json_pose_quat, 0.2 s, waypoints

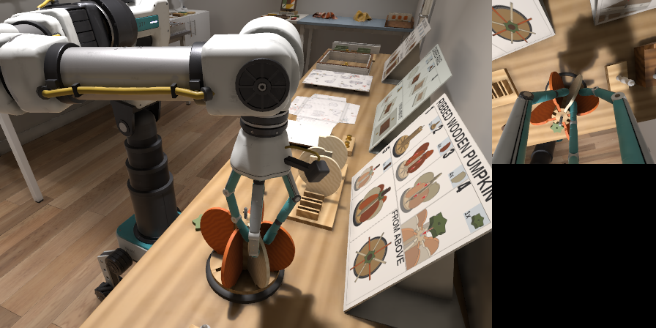R 601 -343 924, -1 0 -100, -63 -78 1, 22, tips 0 -18 199, 15 10 199, -14 7 198. Camera 757 -675 1303, -40 75 -53, 88 48 1
{"arm": {"position": [0.601, -0.343, 0.924], "rotation": [0.004, 0.942, -0.334, -0.006], "gripper": 0.022, "thumb": [0.000, -0.018, 0.199], "index": [0.015, 0.010, 0.199], "middle": [-0.014, 0.007, 0.198]}}

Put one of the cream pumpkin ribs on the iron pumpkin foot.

{"arm": {"position": [0.599, -0.344, 0.942], "rotation": [0.004, 0.943, -0.334, -0.006], "gripper": 0.037, "thumb": [0.000, -0.021, 0.199], "index": [0.019, 0.011, 0.199], "middle": [-0.027, 0.015, 0.200]}}
